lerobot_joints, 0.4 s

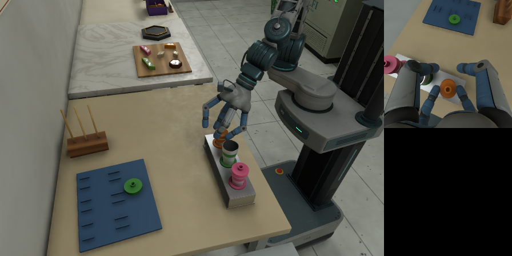R joints 71 -113 9 122 15 18 153, 499 74 129, 53 14 -83, -39 -84 -39, 61, tips 0 -40 157, 40 0 157, 0 40 158, -40 0 158. Torso joints 581. Base. Camera 816 672 735, -27 -70 -67, -94 34 2
{"j1.pos": 71.2, "j2.pos": -113.0, "j3.pos": 8.8, "j4.pos": 122.4, "j5.pos": 15.2, "j6.pos": 17.6, "j7.pos": 153.0, "grip.pos": 38, "thumb_x.pos": 0.0, "thumb_y.pos": -40.0, "thumb_z.pos": 157.4, "index_x.pos": 40.1, "index_y.pos": 0.0, "index_z.pos": 157.3, "middle_x.pos": 0.0, "middle_y.pos": 40.2, "middle_z.pos": 157.7, "ring_x.pos": -40.2, "ring_y.pos": 0.0, "ring_z.pos": 157.8, "t1.pos": 581.3, "forward.pos": 0.0, "left.pos": 0.0, "turn_left.pos": 0.0}

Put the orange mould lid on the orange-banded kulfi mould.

{"j1.pos": 71.2, "j2.pos": -113.0, "j3.pos": 8.8, "j4.pos": 122.4, "j5.pos": 15.2, "j6.pos": 17.6, "j7.pos": 153.0, "grip.pos": 44, "thumb_x.pos": 0.0, "thumb_y.pos": -47.0, "thumb_z.pos": 157.4, "index_x.pos": 46.1, "index_y.pos": 0.0, "index_z.pos": 157.3, "middle_x.pos": 0.0, "middle_y.pos": 44.2, "middle_z.pos": 156.7, "ring_x.pos": -44.1, "ring_y.pos": 0.0, "ring_z.pos": 156.1, "t1.pos": 581.2, "forward.pos": 0.1, "left.pos": 0.0, "turn_left.pos": 0.0}
